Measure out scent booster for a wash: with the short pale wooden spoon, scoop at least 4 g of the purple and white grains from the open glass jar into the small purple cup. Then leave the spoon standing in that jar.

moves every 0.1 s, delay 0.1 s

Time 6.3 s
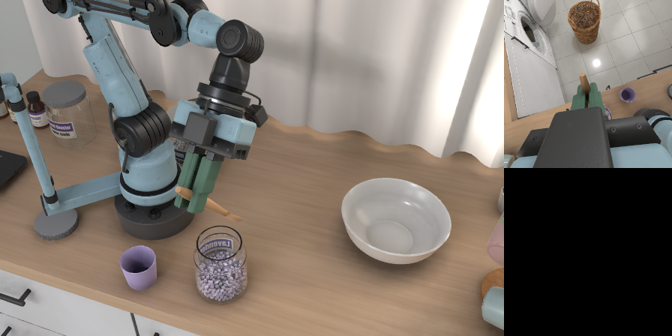C541 R476623368467578447414499552010

R492502498499502500500
hold
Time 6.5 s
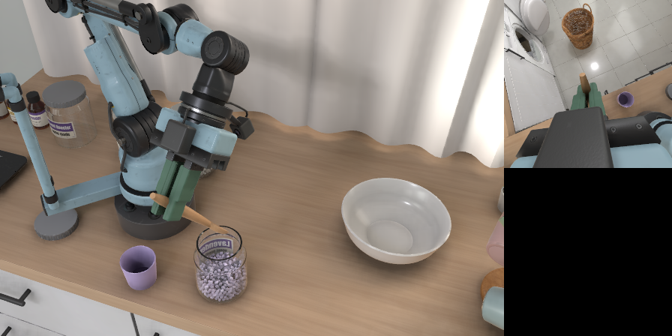C541 R471625367463577447418500557010

hold
hold
hold
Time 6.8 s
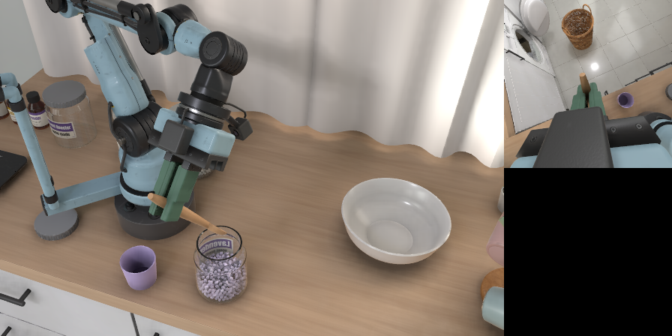C541 R470625367463576447418500557010

R502507507494502503500
R503514514488503506500
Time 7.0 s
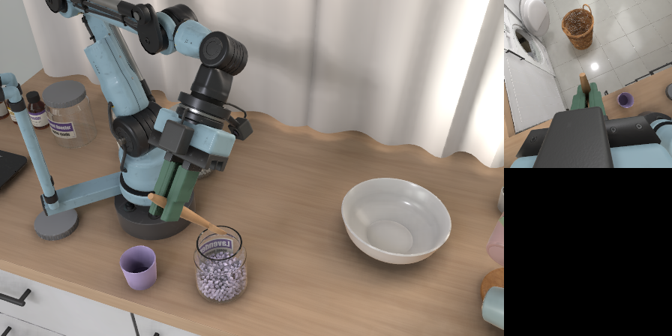C541 R470625367463576447418500557010

R506520517485502509500
R509523515486501510500
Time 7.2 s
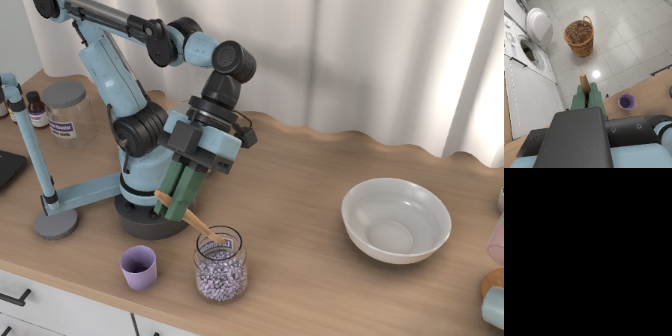C541 R471629370457567439419502559010

R511524514487501511500
R511524513489501510500
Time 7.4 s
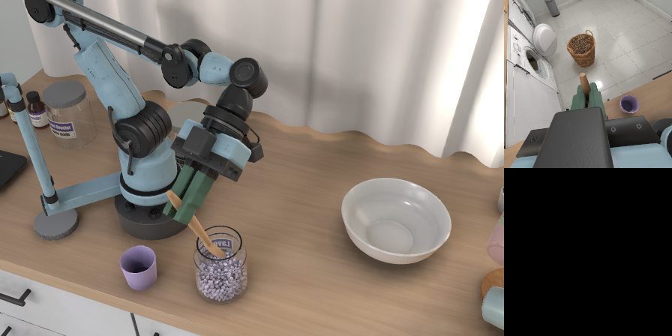C541 R473634373452557433419502559010

R509524511492500507500
R505523507496500503500
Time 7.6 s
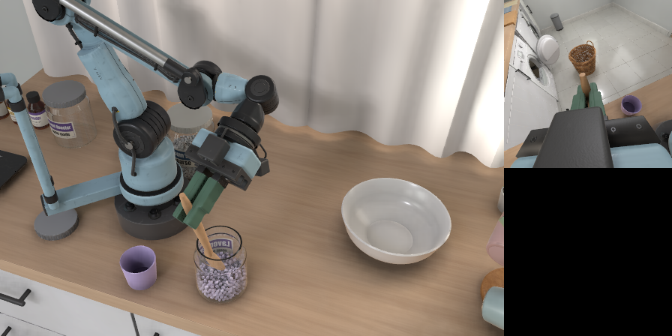C541 R476639376448547429420501559010

R502521503501500500500
R500519501504500497500
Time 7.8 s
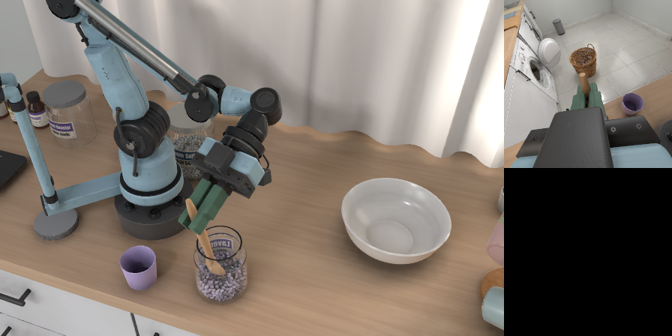C541 R477643377448545428419501559010

R499516499507500494500
R498512497509500492500
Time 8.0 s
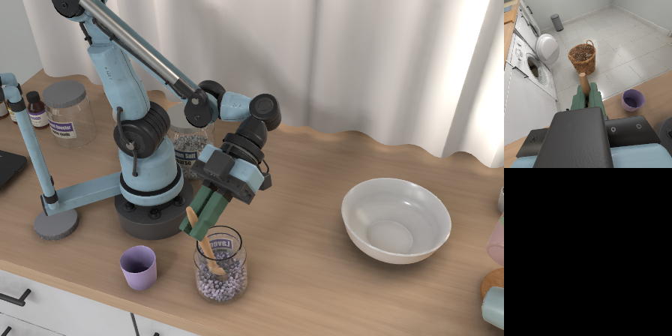C541 R477647377449549429420501559010

R497510497511500491500
R498510497511500490500
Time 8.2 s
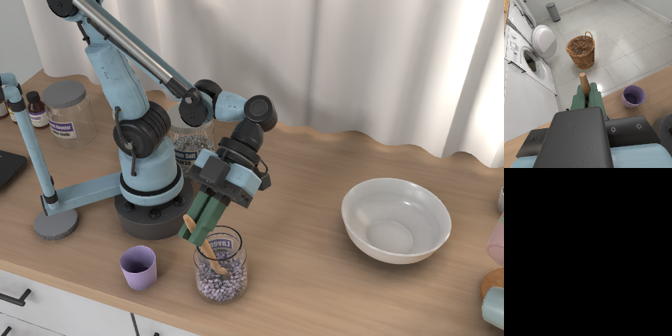C541 R476649377452556433420502560010

R499510497511500490500
R498509497511499490500
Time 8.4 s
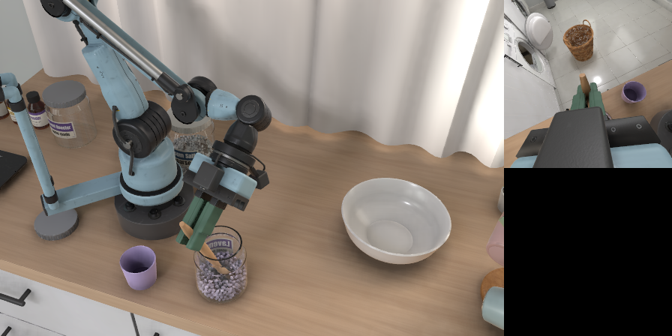C541 R475651376455564438420503560010

R497505496511499491500
R495502494511500491500
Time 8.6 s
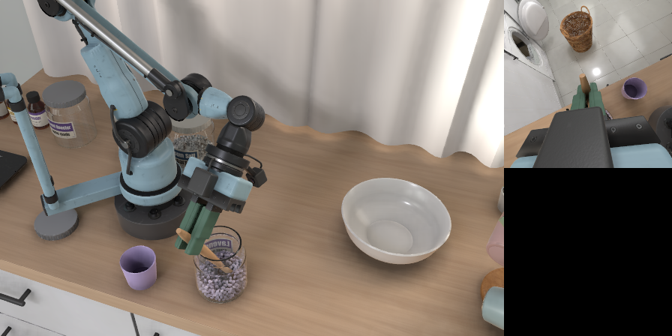C541 R475653375460572443420503560010

R494499493511500491500
R493497492510500491500
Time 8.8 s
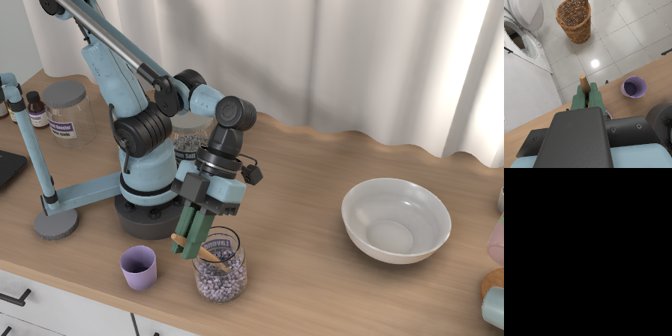C541 R473653374465578449420503560010

R492497490511500490500
R490499489512500490500
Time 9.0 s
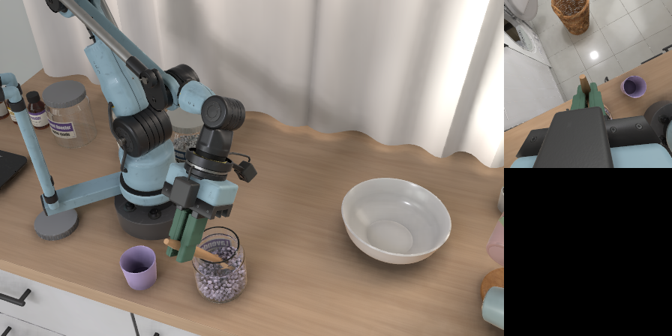C541 R472653372470584455420504560010

R489501488513500489500
R489503486513500489500
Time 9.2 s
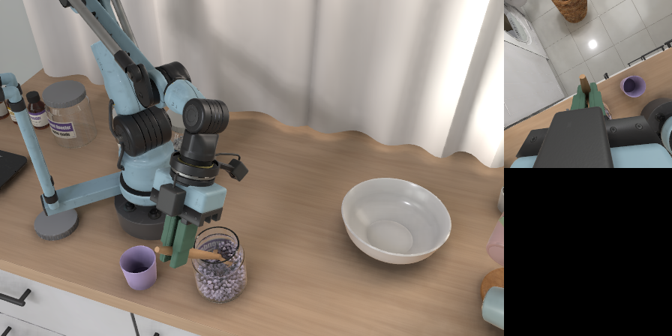C541 R470653369477590463421504561010

R489505486512500489500
R488507486512500490500
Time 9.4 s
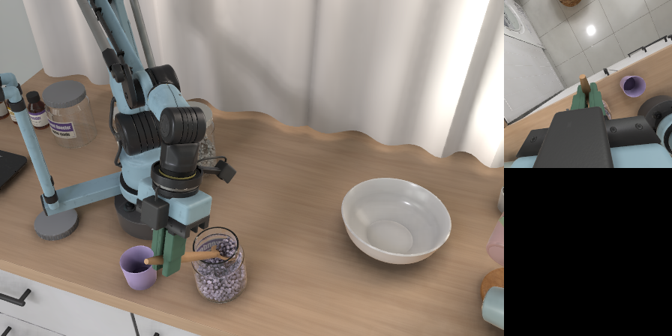C541 R468653366485595473421505561010

R488509487513500490500
R490510488513500489500
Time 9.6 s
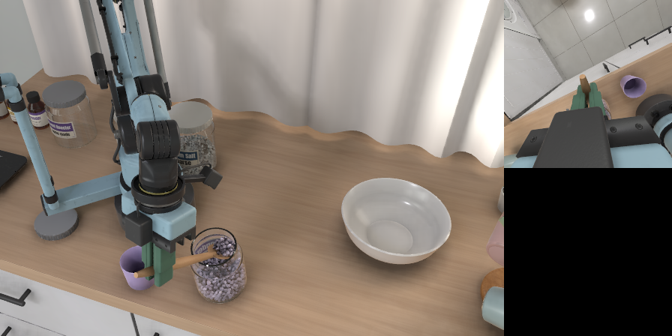C541 R465655363493598482421505562010

R492510490512500489500
R494509493511500490500
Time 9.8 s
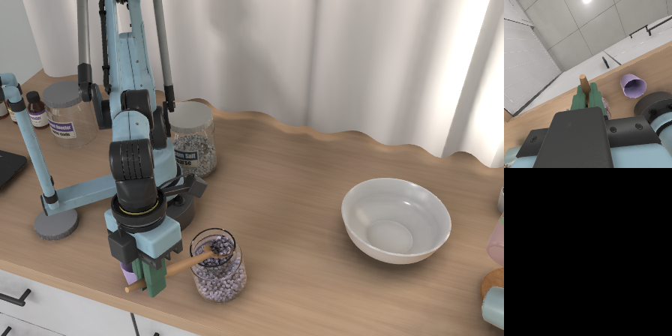C541 R463657361502600492422506562010

R496507496511500492500
R497506498510501493500
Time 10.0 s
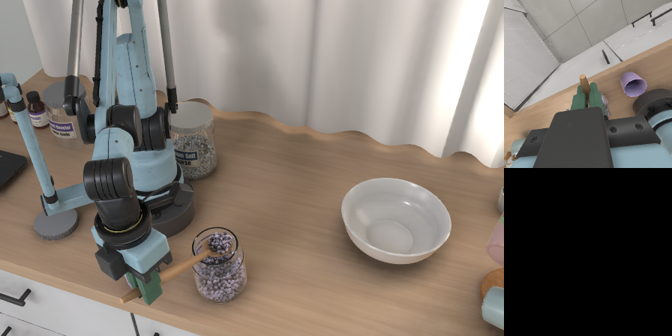C541 R462659360509600501422507563010

R499504498505501495500
R500501500502500498500
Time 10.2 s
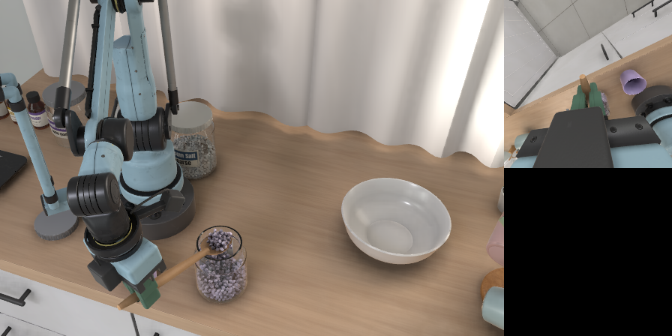C541 R461660359514599507423506564010

hold
hold
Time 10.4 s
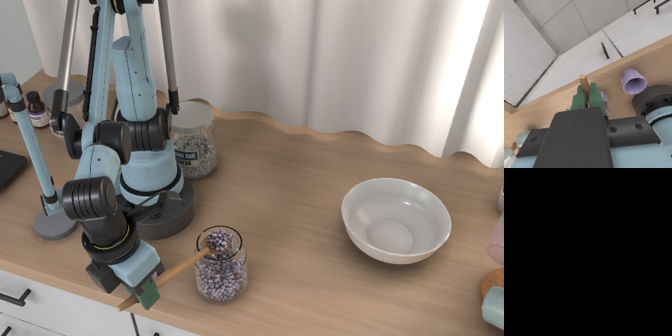C541 R461660359515599508423506563010

R500500500500500499500
hold
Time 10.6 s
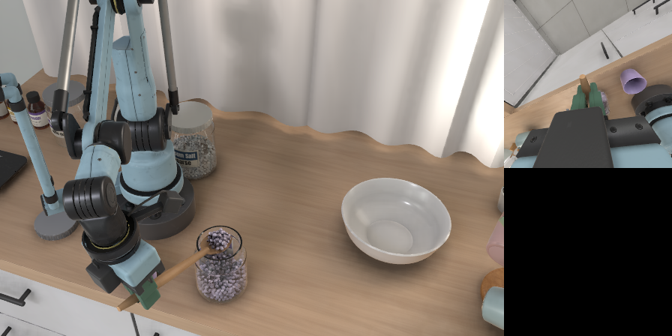C541 R462660359515599508423506563010

hold
R500500500501500500500
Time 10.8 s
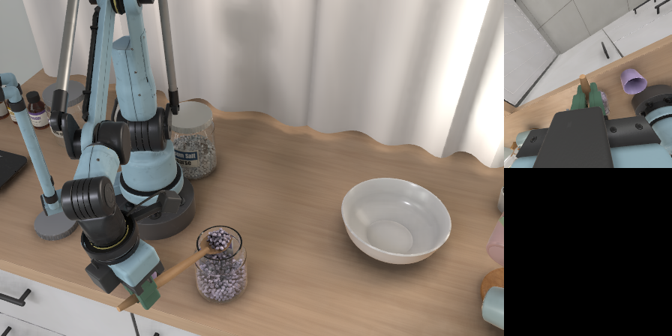C541 R461660359515599508423507563010

hold
hold
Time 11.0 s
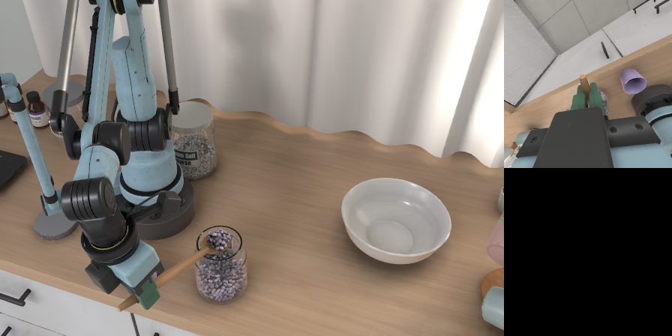C541 R461660359515598509423506563010

hold
hold
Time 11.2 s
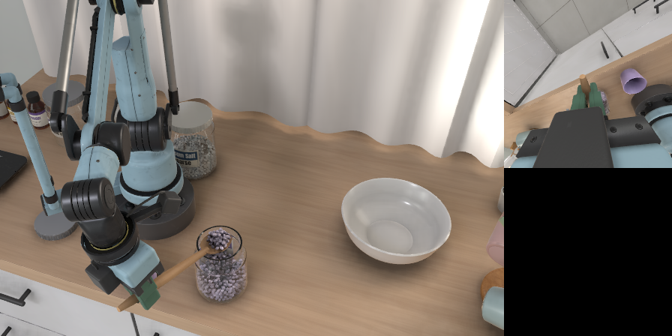C541 R461660359515598509423506563010

hold
R495500498502498495500
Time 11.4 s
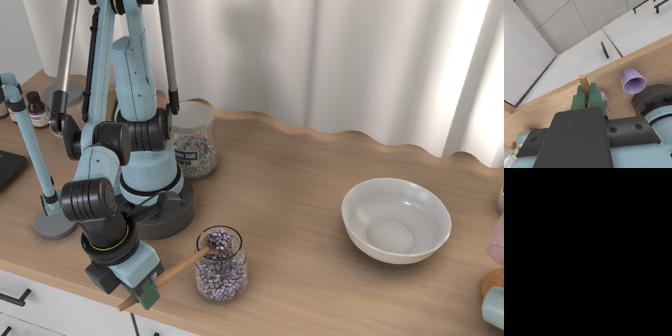C541 R461660359515598509423506563010

R489501497503496490500
R484502496503495490500
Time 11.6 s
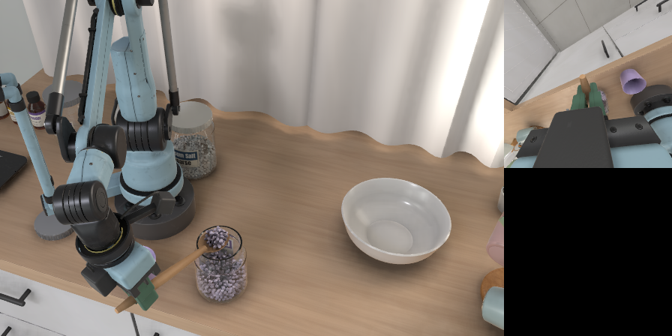C541 R460660359520597511422509562010

R481502496503494493500
R479502496502494496500
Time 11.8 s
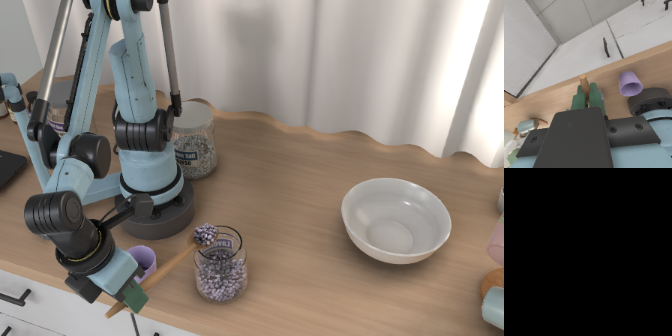C541 R457661358526596514421513559010

R477503496501493499500
R476506497500493500500
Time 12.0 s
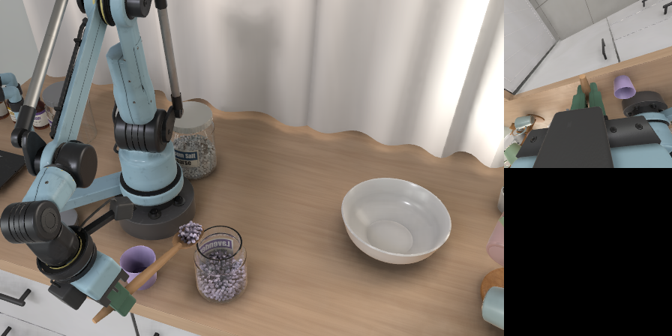C541 R452661357528595516418515556010

R476507497500493500500
R475508498500494501500
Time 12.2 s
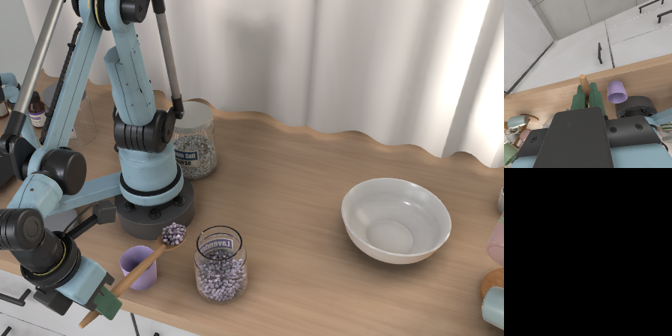C541 R447663357527595517415515551010

R475509498500495502500
R477509499499496503500
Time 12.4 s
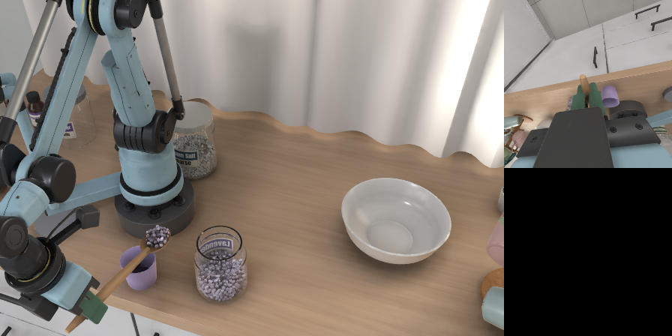C541 R441664356526595518413514547010

R478509499498496504500
R483509498498495504500
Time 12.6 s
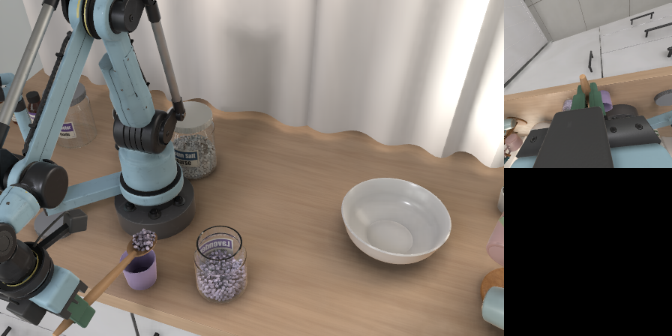C541 R437666356523596518411513545010

R487508497498494506500
R496503497497494511500
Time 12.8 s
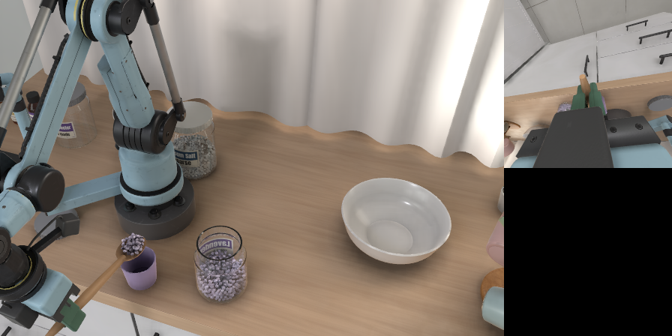C541 R433668355519597517409511541010

R503497497495495515500
R507492498495496517500
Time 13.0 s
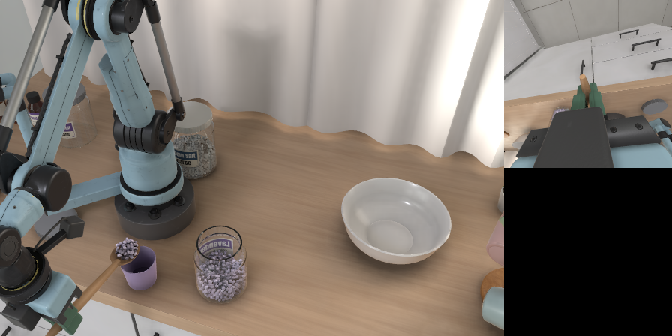C541 R433669355510598515407503537010

R507489500495497517500
R507488501494498518500
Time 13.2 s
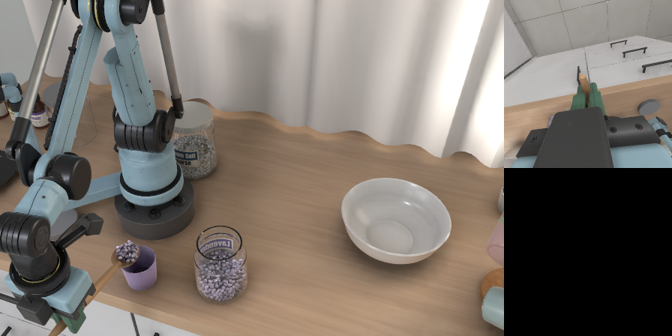C541 R434667354497599512406493534010

R507488502493499518500
R507488503493500517500
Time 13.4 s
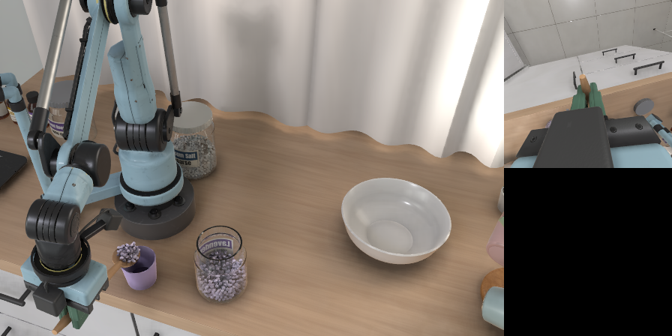C541 R436664355483598506408482534010

R508487503493500517500
R508487504492500517500
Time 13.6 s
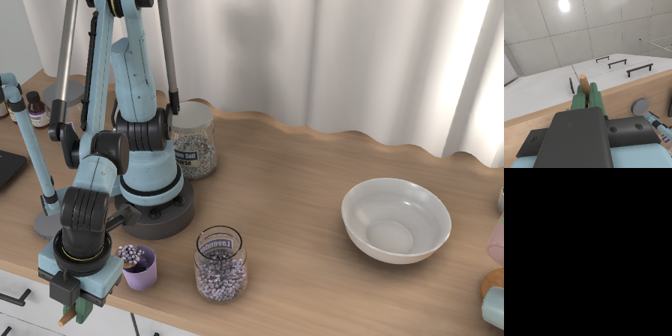C541 R437662355471596501411472535010

R508487505491501517500
R508487507491502516500
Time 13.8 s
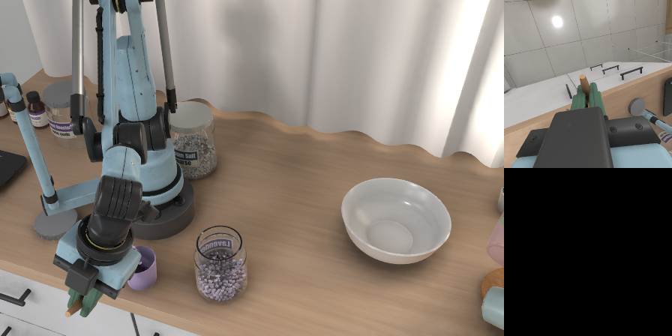C541 R439659356459591495415463537010

R508486508490503516500
R507485509489504515500
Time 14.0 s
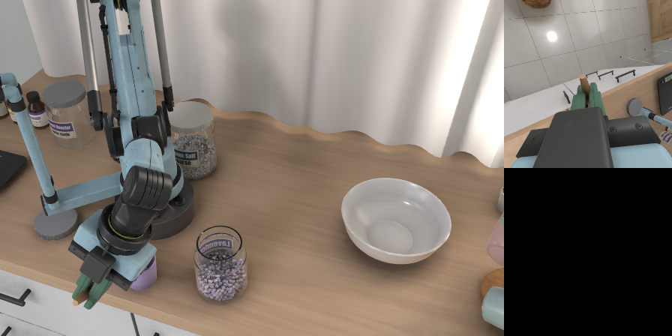C541 R441656358448585489420456541010

R507485510489504514500
R506484510489504513500
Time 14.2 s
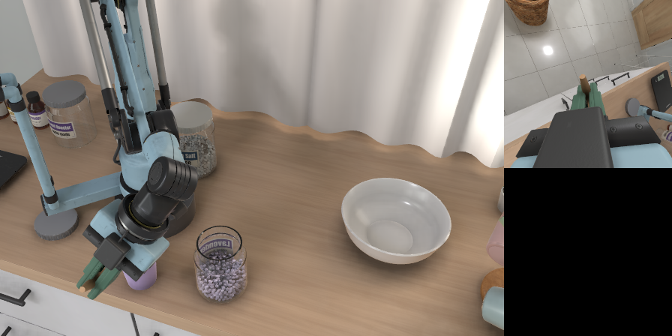C541 R442653360439577484427452548010

R505483509491504510500
R503478505495503506500
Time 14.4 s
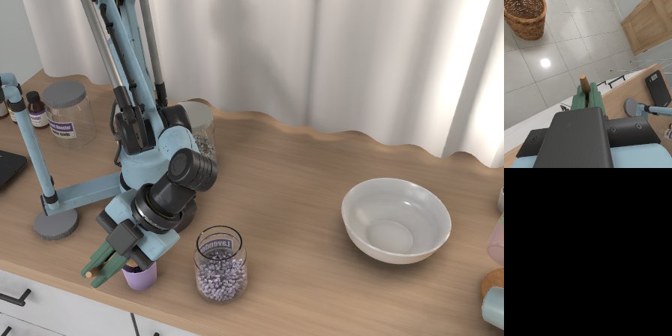C541 R443649362431570480432450554010

R502472502498501501500
R506468500498500494500
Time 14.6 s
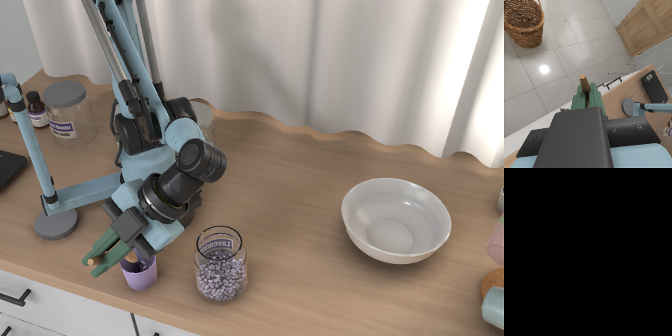C541 R444644363429567479435449556010

R512468501497500488500
R516472502495500485500
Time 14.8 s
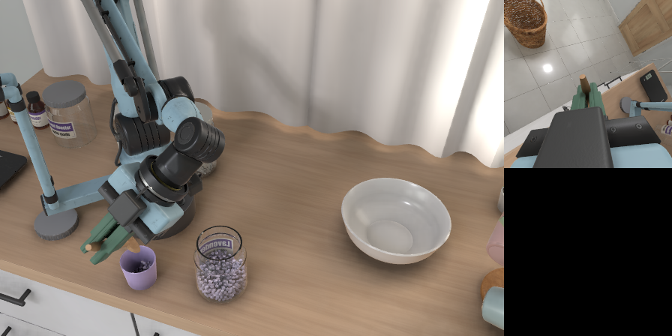C541 R446637363433571478432454557010

R519477504493500483500
R522481506491500483500
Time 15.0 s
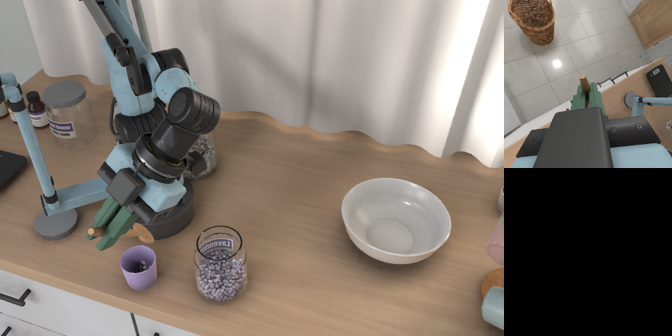C541 R449631363442577475427465559010

R524483507490500484500
R526487508488500485500
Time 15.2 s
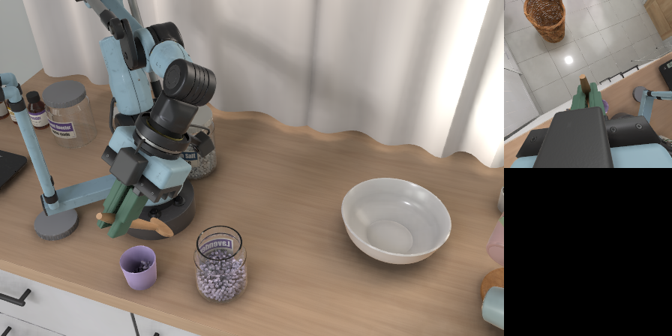C541 R454627365452582469424478561010

R528492510487499486500
R527500511486499490500
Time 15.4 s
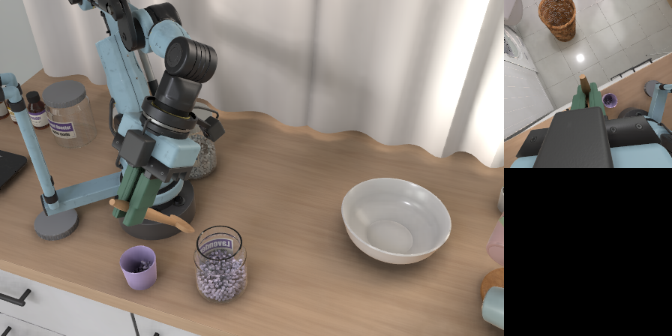C541 R460625367461584462422492562010

R526508512486499495500
R521515512487499503500
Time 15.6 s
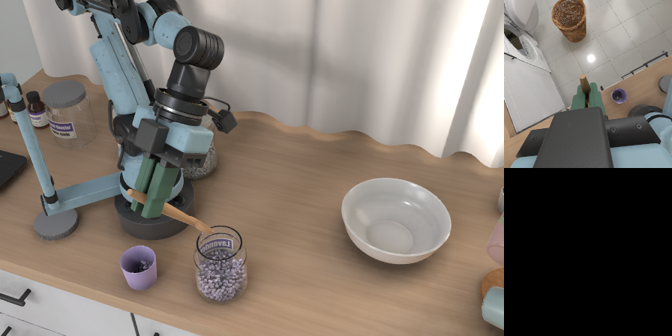C541 R466625369466581453422503562010

R516519513487499510500
R513522513487500512500
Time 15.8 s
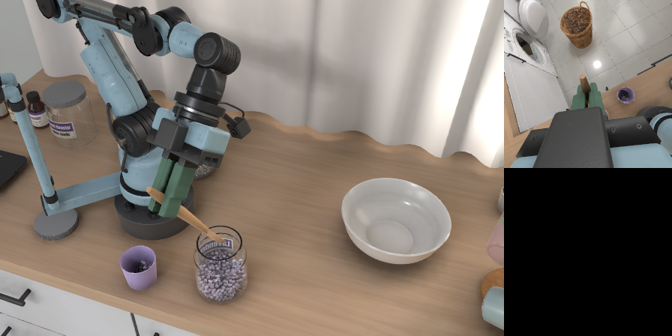C541 R470629372463575445421506561010

R513525513488500512500
R512525512489500512500
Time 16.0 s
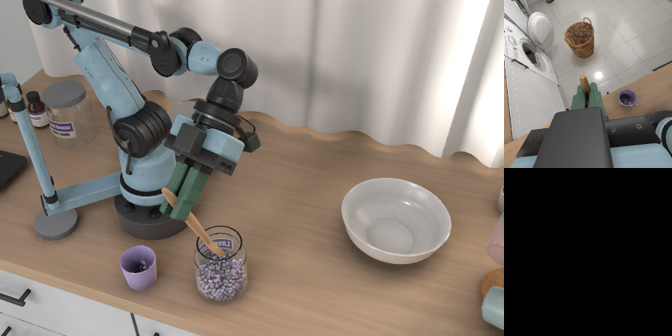C541 R473634375457565438420505560010

R510524511491500510500
R506523507
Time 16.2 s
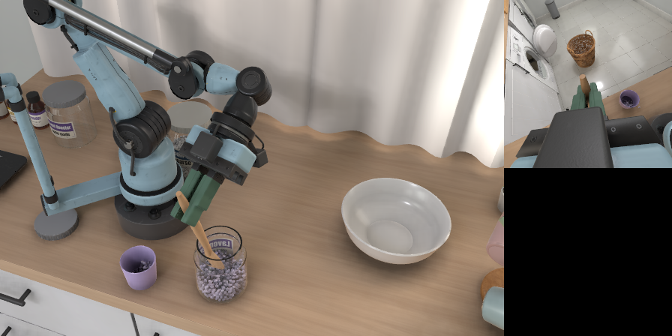C541 R475639377452556432420503560010

R502523503501500500500
R500519500505500495500
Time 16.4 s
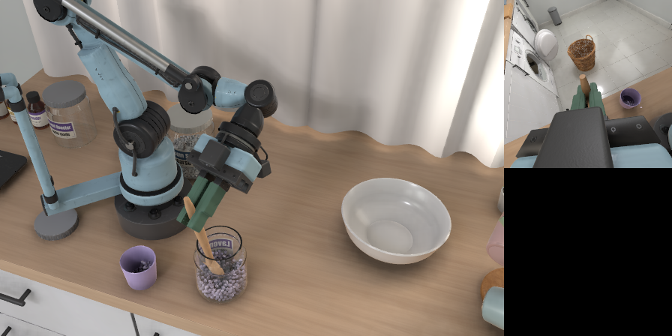C541 R476644378450553431420502560010

R499516498507500492500
R498513498509500491500
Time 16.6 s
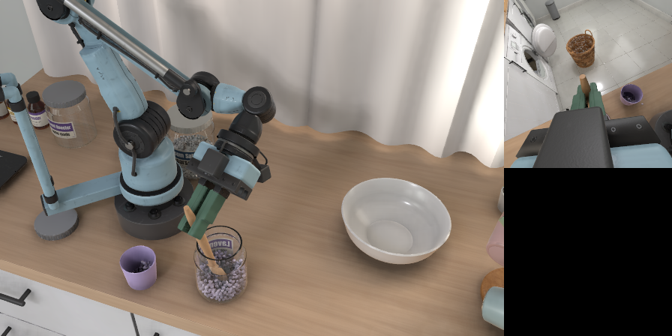C541 R476647378453558433420503560010

R497510498510500490500
R497510498510500489500
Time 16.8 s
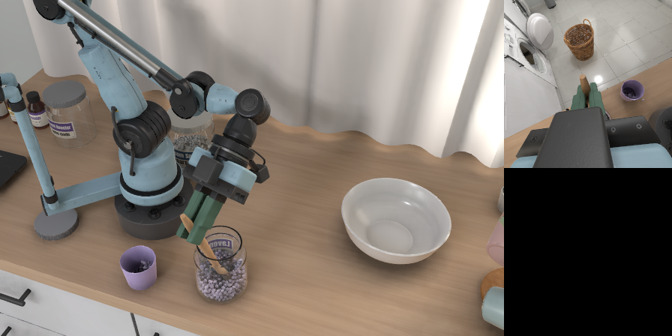C541 R475650378456565438420504560010

R498510497510500489500
R497507496511500489500
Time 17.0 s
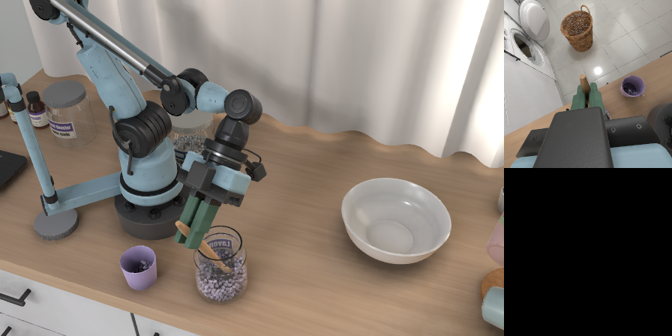C541 R474652377461572442421506561010

R496503495511500489500
R494500494510500490500
